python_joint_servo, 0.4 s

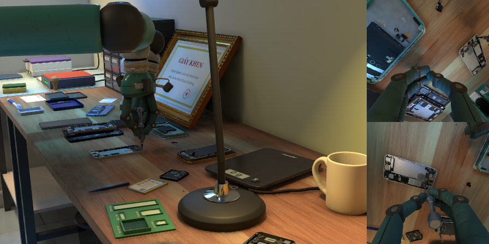R joints 108 53 -79 99 89 -83 53, 514 -99 62, 1 0 -100, 96 30 1, 3, tips 0 -9 145, 12 9 146, -12 13 145. L joints 105 33 -73 58 -79 91 -91, 563 42 38, -28 -12 -95, -70 -65 29, 0, tips 0 6 145, 12 -4 146, -12 -3 146. Torso joints 382. Base. Camera 71 -1256 391, 43 87 -25, 90 -45 -2
right.servo_j([1.878, 0.922, -1.377, 1.726, 1.561, -1.446, 0.921])
right.gripper.move(0.003)
right.move_thumb(0.000, -0.009, 0.145)
right.move_index(0.012, 0.009, 0.146)
right.move_middle(-0.012, 0.013, 0.145)
left.servo_j([1.836, 0.582, -1.274, 1.017, -1.376, 1.589, -1.589])
left.gripper.move(0.000)
left.move_thumb(0.000, 0.006, 0.145)
left.move_index(0.012, -0.004, 0.146)
left.move_middle(-0.012, -0.003, 0.146)
torso.move(0.382)
base.move(0.000, 0.000, 0.000)

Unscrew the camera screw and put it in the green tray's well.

right.servo_j([1.875, 0.923, -1.379, 1.727, 1.558, -1.442, 0.920])
right.gripper.move(0.000)
right.move_thumb(0.000, 0.011, 0.134)
right.move_index(0.012, -0.001, 0.142)
right.move_middle(-0.012, -0.009, 0.134)
left.servo_j([1.836, 0.582, -1.273, 1.015, -1.375, 1.589, -1.590])
left.move_thumb(0.000, 0.004, 0.144)
left.move_index(0.012, -0.002, 0.145)
left.move_middle(-0.012, -0.002, 0.146)
